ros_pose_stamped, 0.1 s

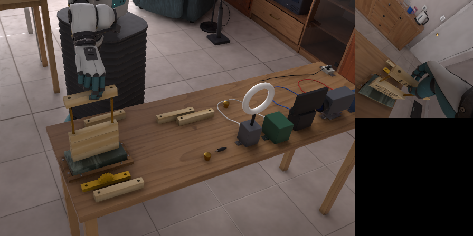R 611 -583 284, -3 -17 -99, 93 -36 4, 19, tips 14 32 126, 22 66 125, 3 66 124, -10 40 66, -21 39 60. Base. Camera 1364 -1164 968, -46 62 -63, 76 64 8
pose: {position: {x: 0.6115, y: -0.5826, z: 0.2841}, orientation: {x: 0.822, y: 0.563, z: -0.059, w: 0.063}}
gripper: {position: 0.0193}
thumb: {thumb_x: 0.0141, thumb_y: 0.0317, thumb_z: 0.1255}
index: {index_x: 0.0221, index_y: 0.0659, index_z: 0.1251}
middle: {middle_x: 0.0030, middle_y: 0.0662, middle_z: 0.1241}
ring: {ring_x: -0.0097, ring_y: 0.0400, ring_z: 0.0661}
little: {little_x: -0.0212, little_y: 0.0393, little_z: 0.0597}
base: {forward: 0.0000, left: 0.0000, turn_left: 0.000}

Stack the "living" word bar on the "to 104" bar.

pose: {position: {x: 0.6112, y: -0.5829, z: 0.2763}, orientation: {x: 0.822, y: 0.563, z: -0.059, w: 0.063}}
gripper: {position: 0.0044}
thumb: {thumb_x: 0.0139, thumb_y: 0.0467, thumb_z: 0.1214}
index: {index_x: 0.0215, index_y: 0.0598, index_z: 0.1236}
middle: {middle_x: 0.0036, middle_y: 0.0603, middle_z: 0.1218}
ring: {ring_x: -0.0106, ring_y: 0.0400, ring_z: 0.0662}
little: {little_x: -0.0206, little_y: 0.0388, little_z: 0.0598}
base: {forward: 0.0000, left: 0.0000, turn_left: -0.001}
